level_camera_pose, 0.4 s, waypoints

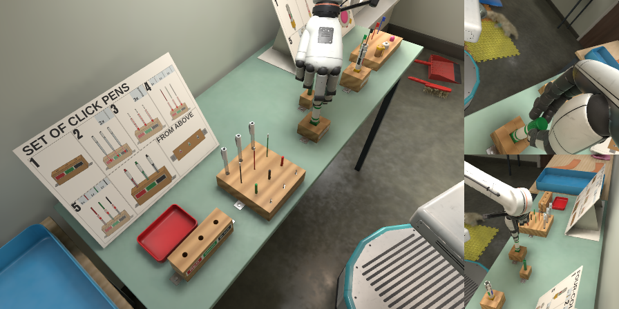R 213 586 672, -1 100 0, -19 0 -98, 15, tips 22 47 177, 34 81 178, 9 86 178, -15 61 80, -31 59 72. Camera 733, -4 78 63, 100 5 0
R553646418499600500481500402015t500500500i500500500m500500500r500500500l500500500

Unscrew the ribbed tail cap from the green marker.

R553646418500600500478500402015l501500500
